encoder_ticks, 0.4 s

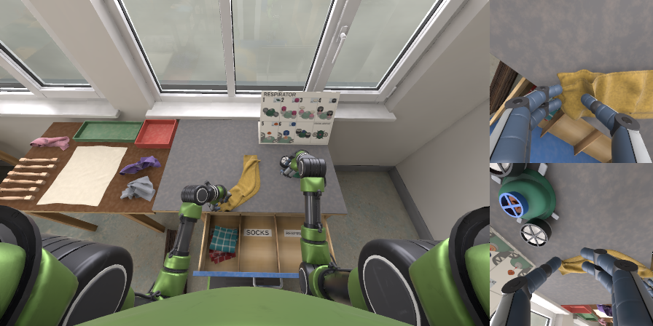R joints 1 -5 121 -1 -64 -153, 530 -194 892, 25 27 -93, -92 37 -14, 29, tips 0 -24 145, 12 22 147, -12 23 147. L joints -9 -18 119 31 -71 132, 390 114 790, 3 -4 -100, 58 -81 5, 28, tips 0 23 146, 12 -22 147, -12 -22 146. Torso joints 609. Base. Head 0 57. Camera 102 0 1601, 54 0 -84, 0 -100 0
2062,1988,3429,2036,1316,306,29,0,-24,145,12,22,147,-12,23,147,1947,1846,3398,2398,1242,3553,28,0,23,146,12,-22,147,-12,-22,146,609,0,0,2048,2049,2699

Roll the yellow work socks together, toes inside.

2062,1988,3429,2036,1316,306,30,0,-24,145,12,22,147,-12,23,147,1940,1852,3394,2396,1245,3560,29,0,24,146,12,-23,147,-12,-23,146,609,0,0,2048,2049,2699
